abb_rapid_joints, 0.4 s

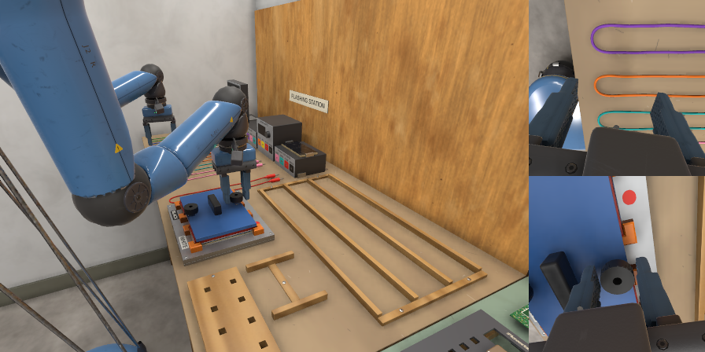R joints -10 1 107 0 -108 -48, 431 -153 54, 0 0 -100, 85 -53 0, 39. L joints 12 24 79 0 -103 38, 570 317 77, 0 0 -100, 76 -65 0, 76. Torso joints 688. Base. Camera -53 -600 405, 73 54 -42, 59 -81 -2
T_ROB_R: MoveAbsJ [-10.1,0.8,106.9,0.2,-107.7,-47.6], vmax, fine, tool0;
T_ROB_R: g_MoveTo 38.8;
T_ROB_L: MoveAbsJ [11.7,24.1,79.4,-0.1,-103.2,37.7], vmax, fine, tool0;
T_ROB_L: g_MoveTo 76.2;
Set_torso [688.1];
Set_base [0.0,0.0,0.0];

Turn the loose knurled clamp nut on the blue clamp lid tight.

T_ROB_R: MoveAbsJ [-10.2,0.7,106.8,-0.1,-107.2,-102.9], vmax, fine, tool0;
